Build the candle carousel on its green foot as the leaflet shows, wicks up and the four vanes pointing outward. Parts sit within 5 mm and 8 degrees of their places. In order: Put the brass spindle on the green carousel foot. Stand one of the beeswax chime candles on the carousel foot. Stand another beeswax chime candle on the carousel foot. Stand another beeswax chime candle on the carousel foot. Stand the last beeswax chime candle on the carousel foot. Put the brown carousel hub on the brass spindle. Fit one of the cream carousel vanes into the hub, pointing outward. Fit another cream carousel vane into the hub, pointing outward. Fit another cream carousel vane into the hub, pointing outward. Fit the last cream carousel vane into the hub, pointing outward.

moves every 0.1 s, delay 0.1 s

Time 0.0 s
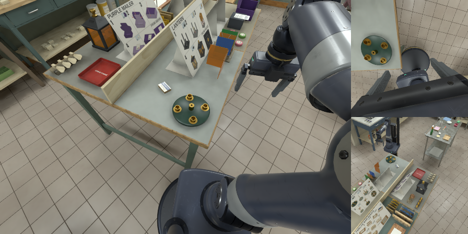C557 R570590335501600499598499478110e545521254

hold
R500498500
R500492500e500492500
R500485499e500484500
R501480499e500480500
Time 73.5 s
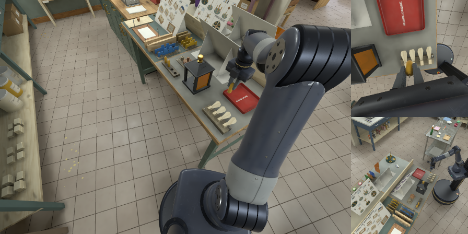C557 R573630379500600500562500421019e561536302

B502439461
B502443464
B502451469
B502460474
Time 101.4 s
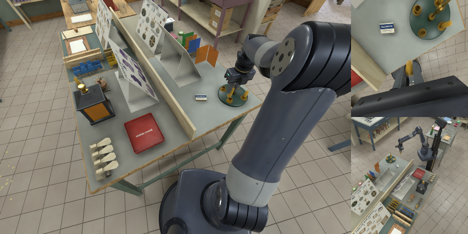C557 R571630372500600500598500522019e555533298

R503498510
R506498524
R510506540
R513516551
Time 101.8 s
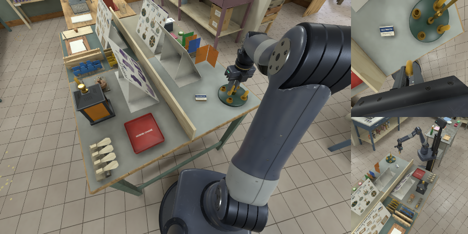C557 R573630379500600500598500522019e557538306

R515524555
R514526554
R513530552
R512534547
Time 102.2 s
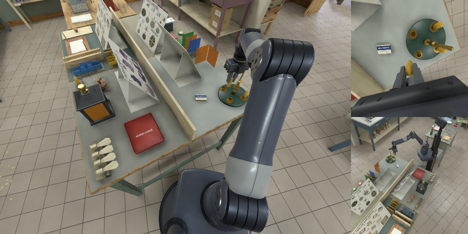C557 R579641403499600499598501522019e562559326

R510536537
R507534525
R504526514
R502519506
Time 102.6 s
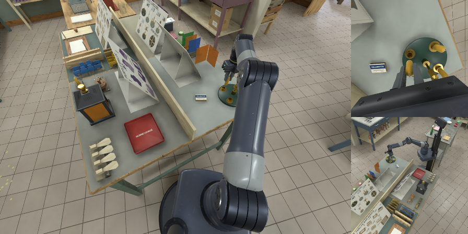C558 R583657417500600499598501521019e564580337

R500510501
hold
hold
hold
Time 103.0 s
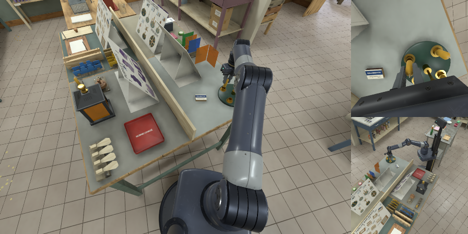C557 R583661419500600500598500521019e565581338

R501501499
R501503499499500500500
R500504499
R500504499
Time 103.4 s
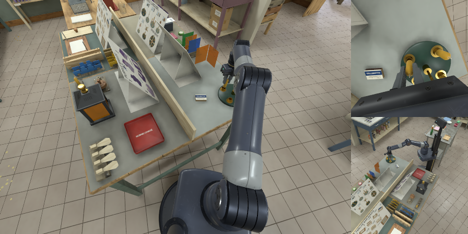C557 R583662419500600499598500521019e565583338

R500505499
R500507499
R500505499
hold
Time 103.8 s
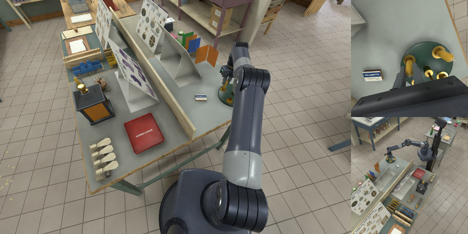C557 R583665419500600499598501521019e565584339

hold
hold
R500502499
R500506499
R500507499
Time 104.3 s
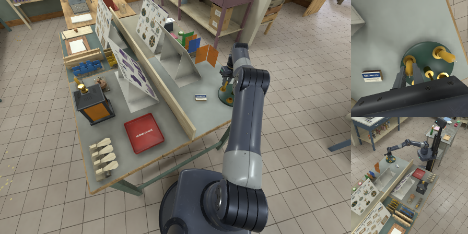C557 R583666419500600499598500521019e565585339

R501505499
hold
hold
R500499499
hold
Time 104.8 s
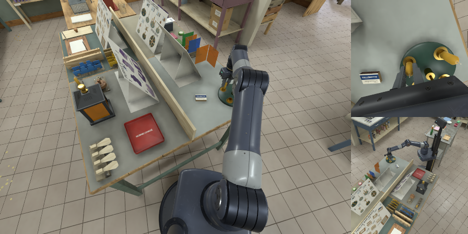C557 R583668419500600499598501521019e565586339

R500499499500500500521
hold
hold
hold
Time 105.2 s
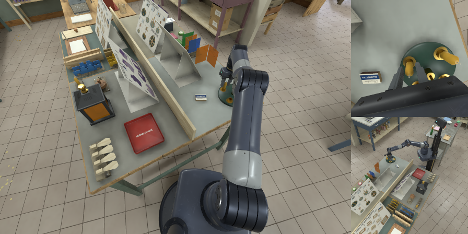C557 R583668419500600499598501521040e565586339

R500497499
R500488499
R500476498
R500466498
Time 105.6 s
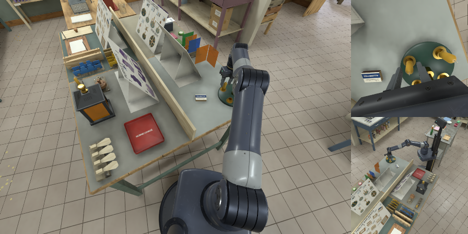C558 R583663419500600499598501521040e565583338

R500462497
R498463491
R496467481
R492466470
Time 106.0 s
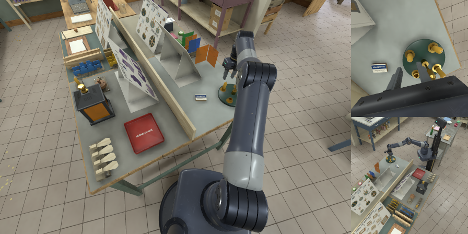C558 R582647415500600499598501521040e563571333

R490466462501500500500
R489467457
R489469456
R490473461
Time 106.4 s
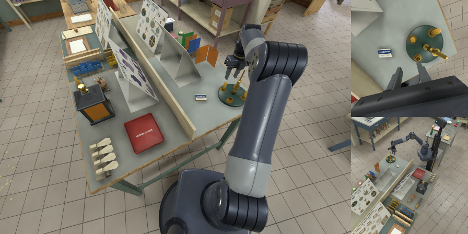C557 R577633398500600501598500521040e560548318

R491478467
R494485477
R496489484
R499494492
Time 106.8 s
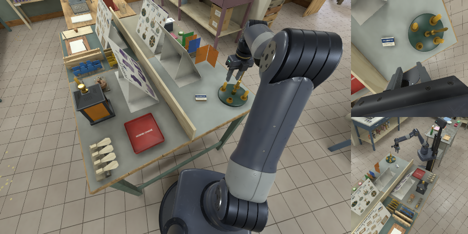C557 R574625387500600500598500521040e557539308

hold
hold
hold
R500499498
B497503500
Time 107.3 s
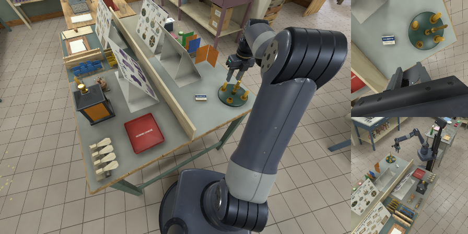C557 R574625387500600500598500521040e557539307

R500499499 B492508501
B486515502
B481521502
B475526503
